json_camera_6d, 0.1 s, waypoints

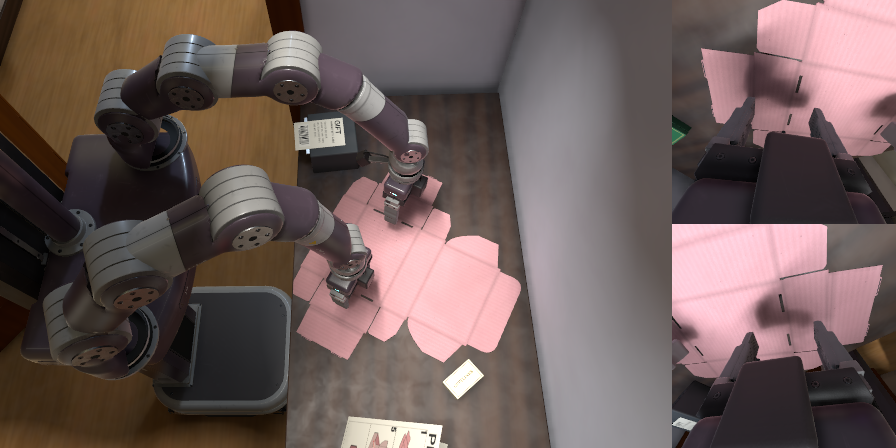R 34 122 1120, 9 38 92, -48 83 -29, 81. L 141 -47 1198, 3 47 88, -49 78 -40, 79. Base. Camera 1119, -6 -43 -90
{"right": {"position": [0.034, 0.122, 1.120], "rotation": [0.872, 0.418, -0.256, -0.482, 0.825, -0.294], "gripper": 0.081}, "left": {"position": [0.141, -0.047, 1.198], "rotation": [0.871, 0.423, -0.250, -0.490, 0.776, -0.396], "gripper": 0.079}, "base": [0.000, 0.000, 0.000]}

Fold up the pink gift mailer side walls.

{"right": {"position": [0.029, 0.135, 1.125], "rotation": [0.875, 0.414, -0.250, -0.477, 0.824, -0.305], "gripper": 0.081}, "left": {"position": [0.131, -0.045, 1.203], "rotation": [0.877, 0.412, -0.245, -0.479, 0.782, -0.399], "gripper": 0.079}, "base": [0.001, -0.001, 0.000]}
